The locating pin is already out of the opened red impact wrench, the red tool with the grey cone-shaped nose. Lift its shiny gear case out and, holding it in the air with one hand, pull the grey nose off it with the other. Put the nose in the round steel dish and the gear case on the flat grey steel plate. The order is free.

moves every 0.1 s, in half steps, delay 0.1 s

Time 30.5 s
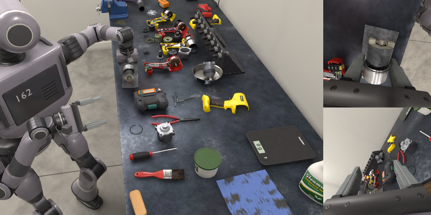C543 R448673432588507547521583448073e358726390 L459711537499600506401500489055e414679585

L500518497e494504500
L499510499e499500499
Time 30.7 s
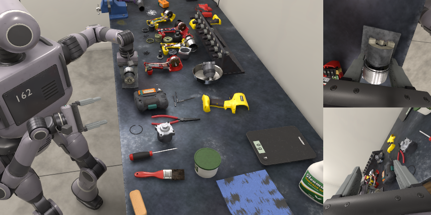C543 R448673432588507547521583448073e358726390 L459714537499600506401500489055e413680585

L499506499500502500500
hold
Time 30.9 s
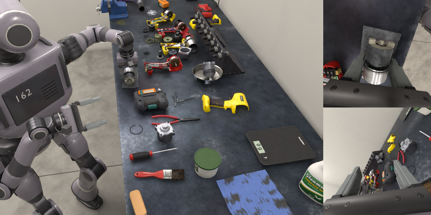C543 R448673431588507547521583448073e358726390 L459714537500600507401501489055e413680585

hold
hold
hold
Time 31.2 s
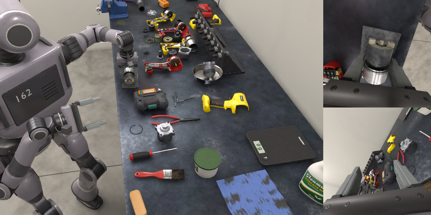C543 R448673431588507547521583448073e358726390 L459714537500600507401501490055e413680585

hold
R503502500
hold
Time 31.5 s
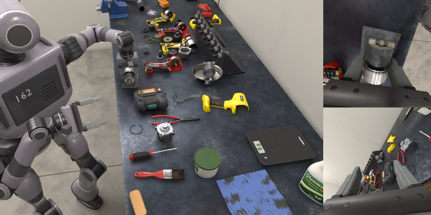C543 R448673431588507547521583448073e358726390 L459714537500600507401501490055e413680585

hold
L500500500500500500500
hold
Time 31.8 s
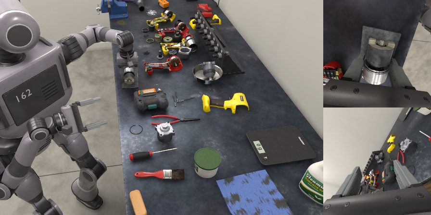C543 R449673431588507547521583448073e358726390 L459714537500600507401501490055e413680585

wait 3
L500500500500500500520
hold
hold
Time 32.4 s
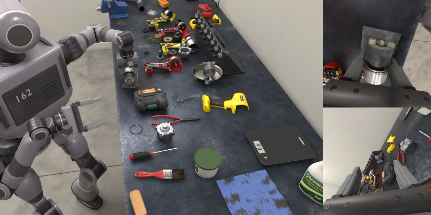C543 R449673431588507547521583448073e358726390 L459714537500600507401500490055e413680585

hold
hold
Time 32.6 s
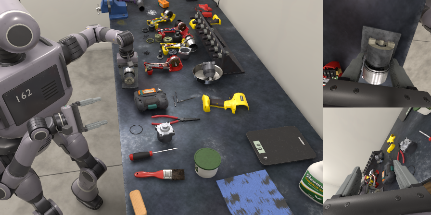C543 R449673431588507547521583448073e358726390 L459714537500600507401500490074e413680585

hold
L501496499497500500500
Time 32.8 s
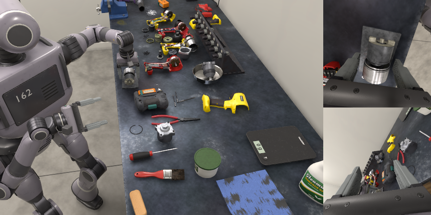C543 R449673431588507547521583448073e358726390 L459714537500600507401501490075e413680585

L500486494492498500500
L500470492483498498500
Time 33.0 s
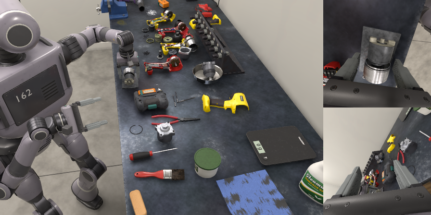C543 R449673431588507547521583448073e358726390 L459713537500600505401500490075e413680585

L501450487474500499500
L502434483469500499500
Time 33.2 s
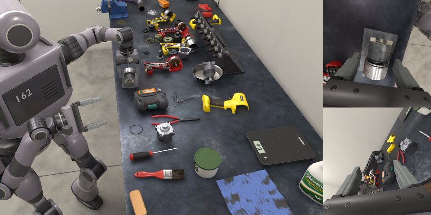C543 R449673431588507547521583448073e358726390 L459709536501600498401500489075e412681584

L503426479466500496500
L503422473463500496519
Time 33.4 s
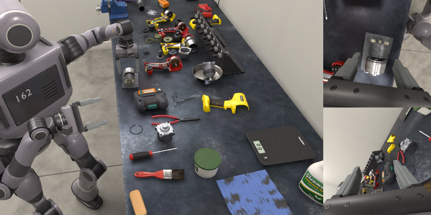C543 R449673431588507547521583448073e358726390 L459702534501599486401500489075e412684584

L503420470462500498500e520502496
L503426473464500498500
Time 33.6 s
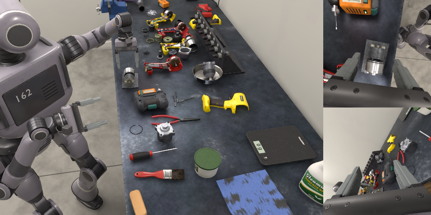C543 R449673431588507547521583448073e358726390 L459693531503596472401500489075e414685583

L502442480473500497500
L502462486483500498500
